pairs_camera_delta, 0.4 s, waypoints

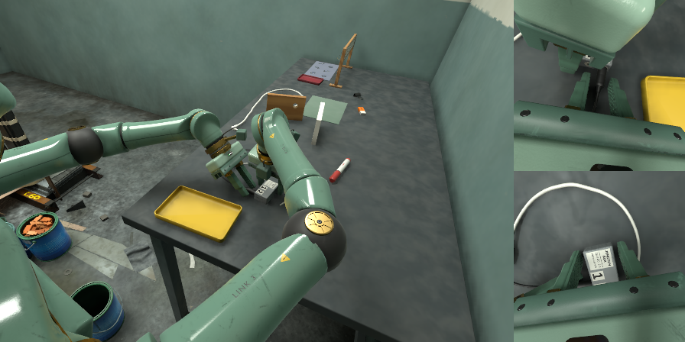R 40 41 752, 4 65 76, 84 38 -37, 54. L -25 48 740, 56 80 19, -52 52 -68, 28. Camera 522, 6 -77 -63

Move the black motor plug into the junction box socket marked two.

R: position x=+0 y=-30 z=-32 rotation rx=+0.3 ry=+0.2 rz=-0.3 grip=+5 | L: position x=-20 y=-35 z=-10 rotation rx=-0.4 ry=+0.0 rz=-0.3 grip=+9
